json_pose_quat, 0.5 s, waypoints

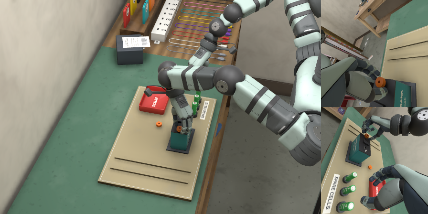R 462 -199 1000, 0 0 -100, 58 81 0, 34, tips 12 16 104, 20 63 105, 5 62 105, -8 34 55. L 479 42 966, 0 0 -100, 75 -66 0, 28, tips 13 -19 104, 20 -60 105, 6 -60 106, -8 -34 55. Base. Camera 265 1357 2236, 16 -73 -66, -97 -23 2
{"right": {"position": [0.462, -0.199, 1.000], "rotation": [0.000, -0.304, -0.953, 0.002], "gripper": 0.034, "thumb": [0.012, 0.016, 0.104], "index": [0.020, 0.063, 0.105], "middle": [0.005, 0.062, 0.105], "ring": [-0.008, 0.034, 0.055]}, "left": {"position": [0.479, 0.042, 0.966], "rotation": [0.000, 0.912, 0.410, 0.002], "gripper": 0.028, "thumb": [0.013, -0.019, 0.104], "index": [0.020, -0.060, 0.105], "middle": [0.006, -0.060, 0.106], "ring": [-0.008, -0.034, 0.055]}, "base": [0.000, 0.000, 0.000]}

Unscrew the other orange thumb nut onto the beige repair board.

{"right": {"position": [0.462, -0.198, 0.999], "index": [0.020, 0.062, 0.105]}, "left": {"position": [0.479, 0.042, 0.965], "rotation": [-0.001, 0.920, 0.391, 0.001], "gripper": 0.022, "thumb": [0.013, -0.023, 0.104], "index": [0.020, -0.056, 0.105], "middle": [0.006, -0.055, 0.106]}}
